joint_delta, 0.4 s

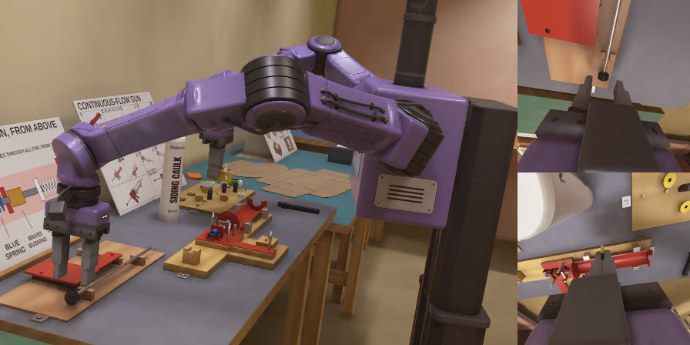R joints 130 53 44 115 -49 -84 85, 458 -244 133, 0 -1 -100, -19 -98 1, 4. L joints 113 42 40 74 -40 -75 -62, 590 354 62, 0 0 -100, -98 19 0, 41. Torso joints 769. Base. Camera 227 1367 492, 7 -98 -21, -99 -10 12

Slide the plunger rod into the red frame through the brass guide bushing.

R461334564505522569620496 L499500500500499501499500 T501 B500500500
